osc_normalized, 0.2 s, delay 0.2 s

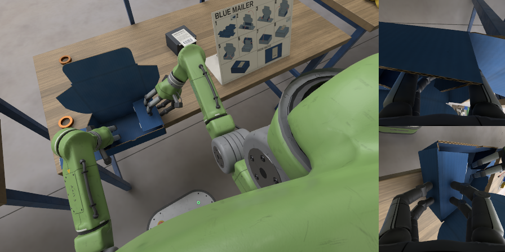R 488 -100 875, 7 59 -80, 6 80 60, 34, tips 18 -25 146, 18 25 146, -18 24 146, -18 -25 147. L 491 102 827, 45 -17 -87, 7 99 -16, 0, tips 17 9 146, 18 -5 141, -18 -14 146, -18 58 148. Base. Camera 85 -30 1483, 40 -22 -89, -48 -88 0

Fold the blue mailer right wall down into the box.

[0.000, 0.000, 0.000, 0.000, 0.000, 0.000, 0.70, 0.000, 0.000, 0.000, 0.000, 0.000, 0.000, 0.000, 0.007, 0.000, 0.000, 0.000, 0.000, 0.026, 0.039, -0.005, 0.016, 0.048, -0.027, 1.00, 0.000, 0.000, 0.000, 0.000, 0.000, 0.000, 0.000, 0.000, 0.000, 0.000, 0.000, 0.000, 0.000, 0.000, 0.000]
